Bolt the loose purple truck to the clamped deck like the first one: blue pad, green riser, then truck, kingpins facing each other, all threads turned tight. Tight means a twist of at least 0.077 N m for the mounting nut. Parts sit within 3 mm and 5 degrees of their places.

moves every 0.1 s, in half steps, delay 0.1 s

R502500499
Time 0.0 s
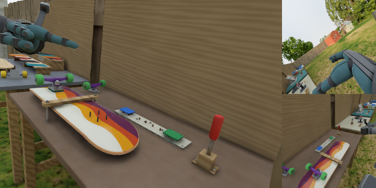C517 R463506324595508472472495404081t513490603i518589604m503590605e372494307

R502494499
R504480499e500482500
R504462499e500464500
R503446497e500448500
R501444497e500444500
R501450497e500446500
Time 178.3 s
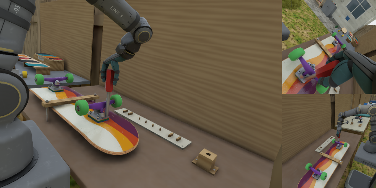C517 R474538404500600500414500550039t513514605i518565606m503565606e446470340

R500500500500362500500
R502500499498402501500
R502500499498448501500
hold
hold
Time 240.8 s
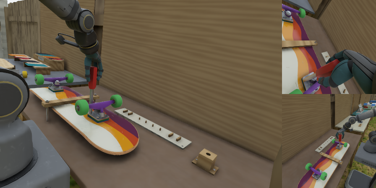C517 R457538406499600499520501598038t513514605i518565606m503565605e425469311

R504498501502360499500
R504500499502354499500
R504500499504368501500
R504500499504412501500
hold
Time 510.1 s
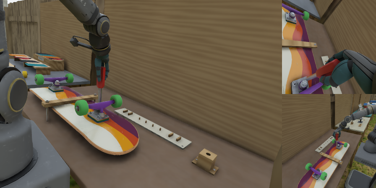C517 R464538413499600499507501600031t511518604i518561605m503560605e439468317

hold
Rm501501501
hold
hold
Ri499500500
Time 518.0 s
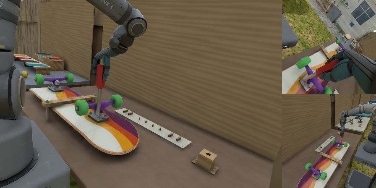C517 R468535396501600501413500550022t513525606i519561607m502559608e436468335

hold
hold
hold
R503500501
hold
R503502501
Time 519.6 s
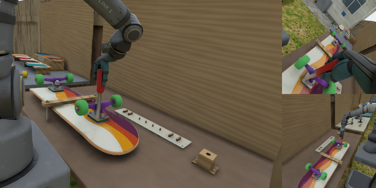C517 R468538396501600501426500568022t512525606i519561607m502559607e443468323

hold
hold
R501498502t500502499i499495499m500497499
R499500503500498500500t500501500i500498500m500499500
Rt501500500i500501500m500501500
R498500501500496500500t501500500i500502500m500502500
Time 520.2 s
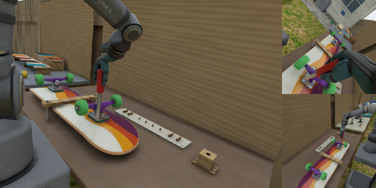C517 R468538396501600501427500568023t512524606i519560607m502559607e443468322

R498500501500484500500t500499500i500503500m500503500
R500500500500472500500t500498500i500503500m500503500
R501500502500474500500t500494499i500504499m500504499
R501498502500484500500t500490499i499506499m501507499e464502555
Rt500491499i499503499m501505499
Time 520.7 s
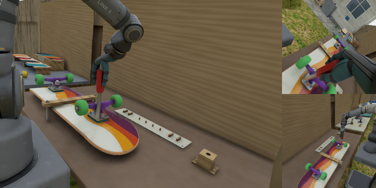C517 R468538397501600501419500559030t512521606i519564607m502563607e438468330

Rt500495499i499500499m501501499
Ri499498499m501498499
R502500499
Rt500508500i500495500m501493499
Rt500511500i500489500m500489500
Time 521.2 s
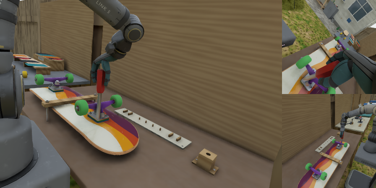C517 R467538397501600501418500557040t512513605i518566605m503566606e436468333

R502500499500502500500t500504500i500498500m500498500
Rt501513497i500491498m500495499
R502498499499502503500t502523492i500485496m500492497
R502496499499502503500t503528489i499481494m501488496
R502496499498506501500
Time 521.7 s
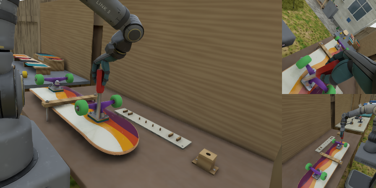C517 R467538397500600501418500557023t513523604i518558605m503559605e436468333

R502496499500512500500i499481494e531498455
R501498497500526500500m500489496
R502498499500544500500
R502498499500558500500
R502496499502568499500t503526490i499483495
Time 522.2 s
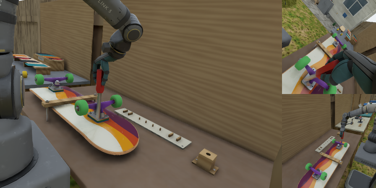C517 R467538396500600500426500568022t512523604i518557605m503558605e443468323

R503496501502558499500t504524491i499484495m500490497
R503496501502536499500t506523492i499486495m500491497
Rt506521493i499487496
Rt507518494i499488497m501493498
R502496499500502500500t507517495i499489497
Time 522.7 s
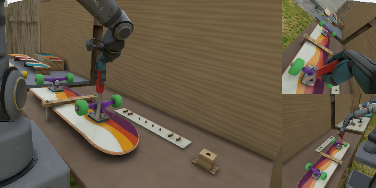C517 R468538397500600500454500589021t510523604i518557605m502557605e444470310

Rt506516495m501494498
Ri499490497
R500498500500502500500t506515495
R500498500500516500500t506516495i499489497
R500498500500530500500t506518494i499488496
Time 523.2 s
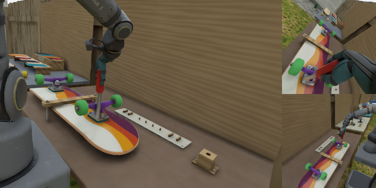C517 R467538397500600501455500589022t511523604i518557605m503557605e444470309

R502496499500542500500t506520493i499487495m500493497
R502498499500544500500t507521493
R502496499500532500500t507522492i498486495
Rt508524491i498484495m501492498
R503496501500506500500t508526489i498483494m501492497
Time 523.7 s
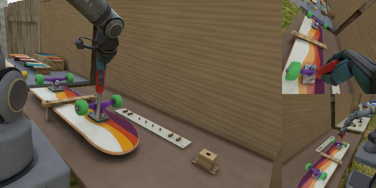C517 R467538396500600500479500598021t511523604i519557605m503556605e441471305

hold
Rt508525490m501492497
hold
R502496499500508500500t508523492i498484495m501493498
R502496499500520500500t508521492i498485495
R502498499500532500500t509520493i498486496m500494498
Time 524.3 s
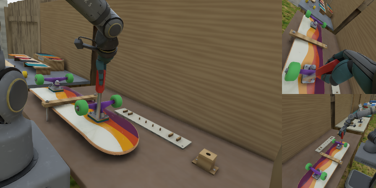C517 R467538397500600500481500598020t511524604i518557605m503557605e440471304

R502498499500538500500t509519494i499487496
R502498499500532500500t509518494
R502498499500520500500i499487496m501495498
Rt508517494
Rt509518494
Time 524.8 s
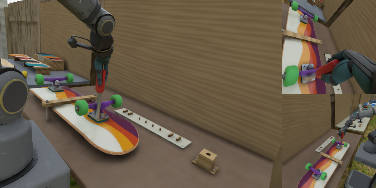C517 R467538396500600500502500600020t511524604i518557605m503556605e436471303

Rt509519493i498486496m500495498
Rt509521492i498485495m500494498
R502498499500504500500
R502498499500522500500
R502498499500538500500
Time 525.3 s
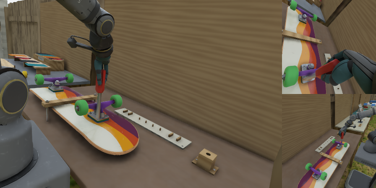C517 R467538396500600500503500600020t511524604i518557605m503556605e436471302

R502498499500536500500
hold
hold
Rt511521492
hold
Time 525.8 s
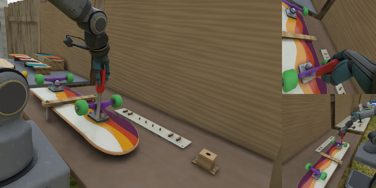C517 R467538396500600500520499598020t510524604i518557605m503556605e431471302

hold
R503496501500518500500
R503496501500532500500
R502498499500530500500
R502498499
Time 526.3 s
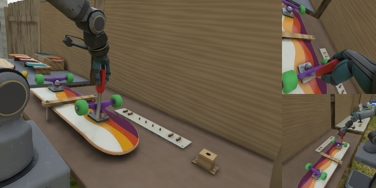C517 R467538397500600500528499596020t511524604i518557605m503556605e430471302

Rt512521492
hold
hold
R502498499500518500500
R502498499500530500500
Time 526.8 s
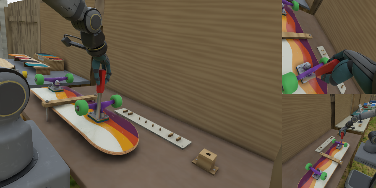C517 R467538396500600501534499594020t511524604i518557605m503556605e428471303

R502498499500530500500
Rt512520493m500495499
hold
hold
Rt512519493i498486496m500496498
Rt512518494i498487496m501497499
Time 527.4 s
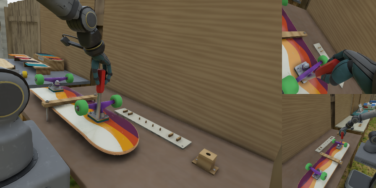C517 R467538396500600501547499588020t511524604i518558605m503555605e424471304

R503498501500508500500t511517495
R502498499500516500500i499488496
R502498499500520500500m500497499
Ri499488497
hold
hold
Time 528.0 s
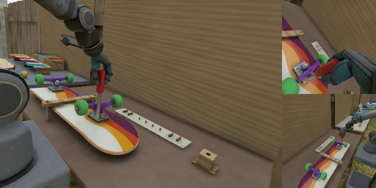C517 R467538396501600501554499584020t510524604i518558605m503555605e422471305

hold
R503500501t506508498i499494498m500499499
R503502501498500501500t500499500i500499500m501500500
R502504499498490501500i500501500m500501500
R502502499500474500500t501499500i500502500m500502500
R502502499501440502500t501499500i500502500m500503500
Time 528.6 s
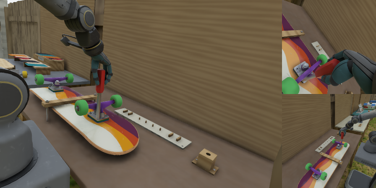C517 R467538396501600500551500586023t509522604i519559605m504556605e422471305

R502500499500408500500t501497500i500503500m500503500
R503500501500418500500t502492500i499507500m500507500
R504502501500450500500i499505500
Rt502495500i499502500
Rm500502500
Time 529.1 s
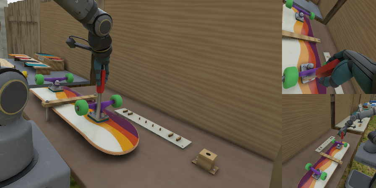C517 R467538396500600500507500600037t511515604i518566605m503564605e435471302

hold
hold
hold
hold
hold
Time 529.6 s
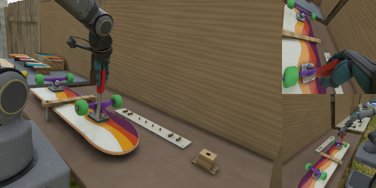C517 R468538396500600500506500600039t512514604i518565605m503565605e435471303

hold
Rt501504500i500496500m500497500
R501500502500502500500t501509500i500491500m500492500
Rt501503500i500498500m500499500
R503498501t501512497i500493498m500497499
R503496501500502500500t502522493i500486496m500493498
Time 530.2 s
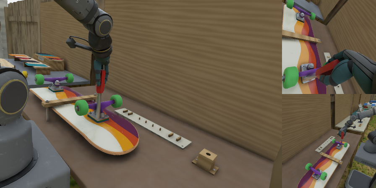C517 R467538397500600500507500600028t513519604i518560605m503561605e435471303

R503494501500504500500t502528490i499482494m500490497
R503494501500512500500t502525491i499482494
R503496501500520500500i499481494m501492498
R503498501500538500500t503518494i500485496m501494499
R502498499500554500500t503517495i499487497m501495499
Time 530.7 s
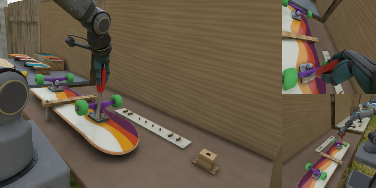C517 R468538397500600500515500599021t512524604i518558605m503558605e433471303

R500500500500566500500
R500500500500566500500i499487496
R503500501500548500500t507521493i499486496m500493498
Rt510523491i499485495m500492497
Rt512525490i498483494
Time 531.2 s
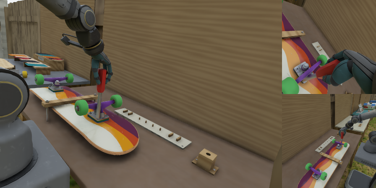C517 R467538397500600500553500585020t506524603i519556605m504558605e423471305

Ri498484494
Rt513523491
Rt514523491
R502500499t507512497i499492498m500496499
R502504499t499500500i500500501m500500501
R502504499500494500500t500499500i500501500m500501500
R502504499500482500500t501499500i500502500m500502500
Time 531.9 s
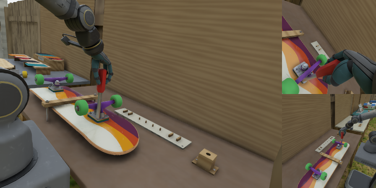C517 R468538397500600500554500584022t505523603i519558606m504558605e422471305

R503502501500452500500t501498500m500502500
R503502501500416500500t501498500i500502500m500503500
R503500501500406500500t503491501i499507500m500506500
R504502501500432500500t504492501i499506500m500505500
R504500501t505494501i499503500m500503500
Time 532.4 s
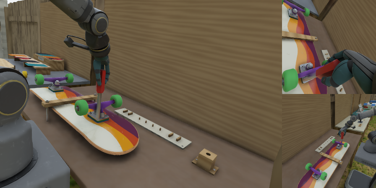C517 R467538397500600500512500599033t508518604i519563605m504563605e432470303

hold
Ri499500500
Rt501500500
Rt501504500i500498500m500498500
Rt501506500i500492500m500492500
R502500499501502502500i500495500m500490500
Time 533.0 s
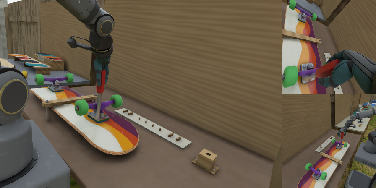C517 R468538397500600500504500600037t512514605i518564605m504565605e435470303

Rt500505500i500495500m500495500
Rt500505500i500495500m500496500
R502496499500502500500t500502499i500498499m500499499
R503494501500504500500t501510497i500494498m500495498
R503494501500508500500t502518495i499490497m500493498
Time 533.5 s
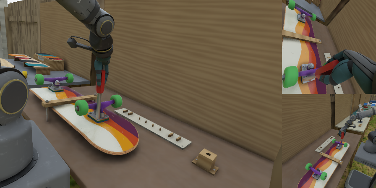C517 R468538397500600500505500600025t513520605i518557605m504557605e435471303

R503496501500514500500t502521493i499487496m500493497
R502498499500532500500t502521493i499486496m500492497
R500498500500550500500t502522493i499485495
R500498500500564500500i499484495
R500500500500566500500t504523492i499484495m501492498
